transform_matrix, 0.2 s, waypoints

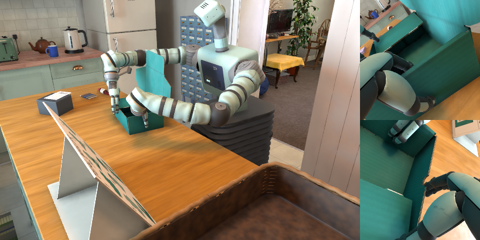R 609 -57 74, -9 -22 -97, 39 89 -24, 81, tips 13 -9 103, 17 86 105, 4 89 106. L 543 105 32, -25 -10 -96, 2 99 -11, 21, tips 13 -24 104, 18 -56 105, 3 -58 104. Base. Camera 912 1093 522, -44 -80 -41, -88 48 -1
right matrix: -0.918 0.386 -0.092 0.609 0.397 0.892 -0.217 -0.057 -0.001 -0.236 -0.972 0.074; gripper: 0.081; thumb: 0.013 -0.009 0.103; index: 0.017 0.086 0.105; middle: 0.004 0.089 0.106
left matrix: -0.969 0.024 -0.246 0.543 0.051 0.993 -0.103 0.105 0.242 -0.113 -0.964 0.032; gripper: 0.021; thumb: 0.013 -0.024 0.104; index: 0.018 -0.056 0.105; middle: 0.003 -0.058 0.104
base: 0.000 0.000 0.000

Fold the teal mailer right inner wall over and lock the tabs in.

right matrix: -0.919 0.383 -0.091 0.609 0.394 0.896 -0.207 -0.057 0.003 -0.226 -0.974 0.072; gripper: 0.068; thumb: 0.015 -0.006 0.103; index: 0.018 0.081 0.107; middle: 0.004 0.089 0.105
left matrix: -0.969 0.016 -0.248 0.543 0.046 0.992 -0.119 0.109 0.244 -0.127 -0.962 0.028; gripper: 0.005; thumb: 0.014 -0.040 0.099; index: 0.017 -0.040 0.100; middle: 0.003 -0.054 0.103
